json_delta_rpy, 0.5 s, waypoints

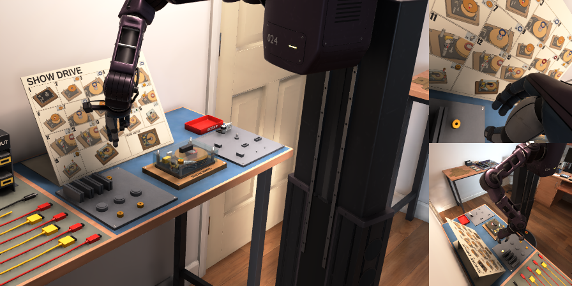R 293 -427 128, -5 4 -100, -30 -95 -2, 22, tips 13 22 104, 20 57 105, 6 57 106, -8 34 56, -18 33 50. Base. Camera 859 833 754, -52 -74 -41, -83 55 6

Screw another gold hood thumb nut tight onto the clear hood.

{"arm": {"position": {"x": 15.0, "y": -6.2, "z": 5.9}, "rotation": {"roll": -2.0, "pitch": -2.8, "yaw": 2.2}, "thumb": {"thumb_x": 0.1, "thumb_y": 0.0, "thumb_z": 0.0}, "index": {"index_x": 0.0, "index_y": -0.2, "index_z": 0.0}, "middle": {"middle_x": 0.2, "middle_y": -0.6, "middle_z": -0.4}, "ring": {"ring_x": -0.1, "ring_y": 0.1, "ring_z": -0.8}, "little": {"little_x": 0.2, "little_y": 0.0, "little_z": 0.1}}, "base": {"forward": -0.1, "left": 0.0, "turn_left": 0.0}}
